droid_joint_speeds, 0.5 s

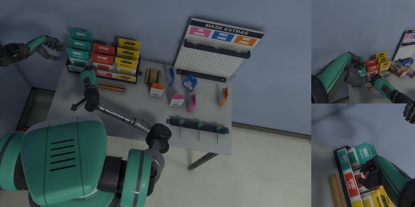R joints 55 17 -71 109 -13 -69 35, 538 84 922, 67 -12 -74, 63 63 46, 14, tips 15 32 125, 21 62 125, 4 61 125, -13 62 122, -27 64 109. L joints 64 76 -32 121 91 -56 53, 494 185 1145, 11 -64 -76, -99 2 -16, 26, tips 15 -26 125, 21 -67 125, 4 -67 125, -13 -68 122, -28 -70 109. Torso joints 234. Base. Camera -65 -170 2043, 41 -7 -91, 12 -98 13

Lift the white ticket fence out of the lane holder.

[-0.14, -0.09, 0.19, -0.13, -0.07, -0.07, 0.34, 0.85, 0.000, 0.000, 0.000, 0.000, 0.000, 0.000, 0.000, 0.000, 0.000, 0.000, 0.000, 0.000, 0.000, 0.000, 0.000, 0.05, -0.09, 0.01, 0.00, -0.02, -0.01, 0.11, 0.73, 0.000, 0.000, 0.000, 0.000, 0.000, 0.000, 0.000, 0.000, 0.000, 0.000, 0.000, 0.000, 0.000, 0.000, 0.000, 0.000, 0.000, 0.000, 0.000]
